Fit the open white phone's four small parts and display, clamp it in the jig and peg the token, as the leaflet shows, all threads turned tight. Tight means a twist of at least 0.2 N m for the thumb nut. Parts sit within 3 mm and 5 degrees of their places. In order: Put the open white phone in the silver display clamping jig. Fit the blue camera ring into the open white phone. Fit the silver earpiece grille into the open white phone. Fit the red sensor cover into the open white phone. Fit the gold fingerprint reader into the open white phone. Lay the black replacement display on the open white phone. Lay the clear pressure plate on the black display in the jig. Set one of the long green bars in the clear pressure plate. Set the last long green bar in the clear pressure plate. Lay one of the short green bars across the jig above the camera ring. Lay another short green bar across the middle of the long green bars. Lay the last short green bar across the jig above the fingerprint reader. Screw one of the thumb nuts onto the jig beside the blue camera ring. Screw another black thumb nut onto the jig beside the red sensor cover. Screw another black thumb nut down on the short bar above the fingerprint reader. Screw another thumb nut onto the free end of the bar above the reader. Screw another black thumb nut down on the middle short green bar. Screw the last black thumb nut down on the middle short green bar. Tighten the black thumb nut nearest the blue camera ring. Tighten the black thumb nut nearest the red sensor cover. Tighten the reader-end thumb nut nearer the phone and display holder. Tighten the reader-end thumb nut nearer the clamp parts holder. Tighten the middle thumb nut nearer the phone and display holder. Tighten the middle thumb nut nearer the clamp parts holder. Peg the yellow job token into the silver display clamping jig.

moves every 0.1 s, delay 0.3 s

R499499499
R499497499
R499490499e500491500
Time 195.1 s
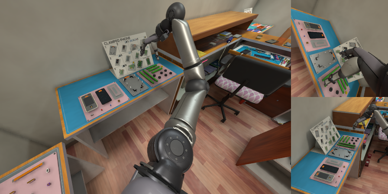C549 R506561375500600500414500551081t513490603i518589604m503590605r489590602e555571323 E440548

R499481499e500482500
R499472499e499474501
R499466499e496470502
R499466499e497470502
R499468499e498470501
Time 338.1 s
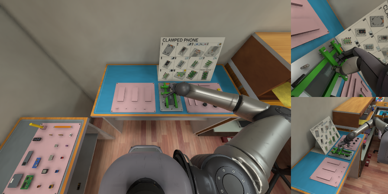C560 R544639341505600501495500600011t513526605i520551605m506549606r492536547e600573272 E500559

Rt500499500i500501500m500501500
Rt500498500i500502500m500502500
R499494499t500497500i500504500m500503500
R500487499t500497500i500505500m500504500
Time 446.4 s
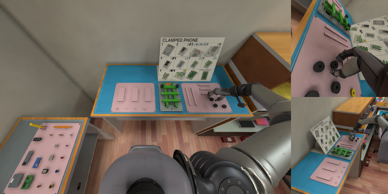C560 R617646332499600500418499558032t512517605i520561606m505562605r492534556e604569264 E500559

Rt500505500i500494500m500495500
Rt501500500i500499500m500495500
Rm500494500
R499495499t501508498i500495499m500498499
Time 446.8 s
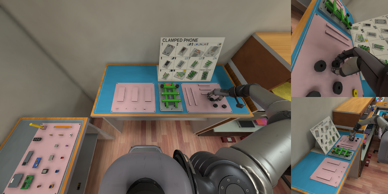C560 R617647332500600500418500558020t512522605i520555606m505555606r492534556e603569265 E500559

R499491499t501514496i499492498m500497498r500500498
R499487499t500514496
R499486499m500496498r500500497
Rt501512497
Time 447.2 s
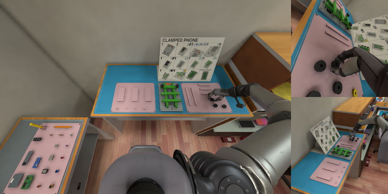C560 R617646332500600500418500558019t513523605i520554606m505553606r492534555e604569264 E500559

R499494500t502512497i499492498r500500498
R499497500m500495498r500500498
Rt502513497r500500498
Rr500500498
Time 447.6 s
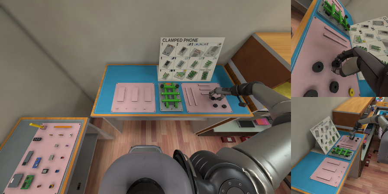C559 R617643332500600500418500558018t512524604i520554606m505553605r492534552e604568263 E500559

Rr500500498
R499495499t502514496i499491497r500500498
R499489500r500501498
R497479499t503514496
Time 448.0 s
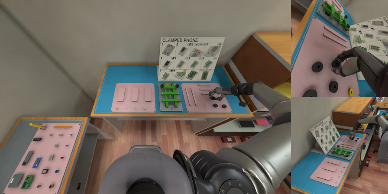C560 R617643332500600500418500558018t512524605i520554606m506553605r492534550e604568263 E500559

R494467499500499500500
R485459498500496500500
R473457498500491500500m499494498r499501499
R458464496499487500500
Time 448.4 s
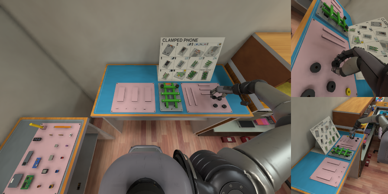C560 R616637332500600500418500558018t512524605i521554606m506553605r492535548e605566261 E500559

R444476496499482500500t503515496e503497490
R435487495499480501500i498491497m500495498r500501500e501498495
R430494495499478501500t503516495i498490497
R428497495499478501500
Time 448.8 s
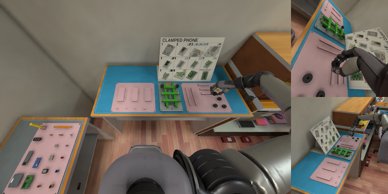C559 R605626332500600500412500547017t512524605i521554606m505553605r491536547e606562255 E500559

R428498495499477501500
R427499494499477501500
R428499494499477501500
R428500494499477501500
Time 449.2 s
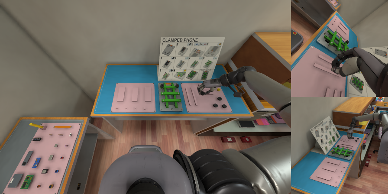C559 R580624330500600499402500521017t513524605i521554606m505553605r491536547e605560257 E500559

R428499494499477501500
R428500495499478501500
R428500494499478501500
R432501495500479501500
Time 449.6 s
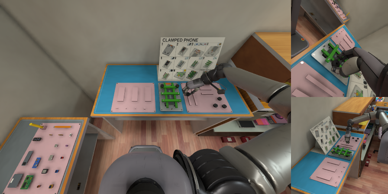C560 R557624328500600497400500495017t513524604i521554606m505553605r491536547e601555267 E500559

R440504495500482501500
R455510496500486500500
R470517497500491500500
R483521498
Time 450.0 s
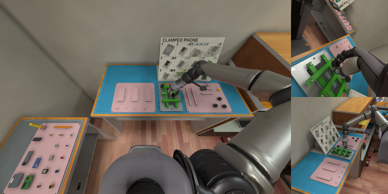C560 R538624327500600497403499474017t513524604i521554606m505553605r491536547e592551279 E500559

R492522499500498501500
R497517499
hold
hold
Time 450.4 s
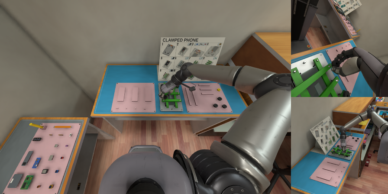C560 R530631327500600496406499467017t513524604i521554606m505553605r491536547e587553285 E500559

hold
hold
R499500500
R499501501
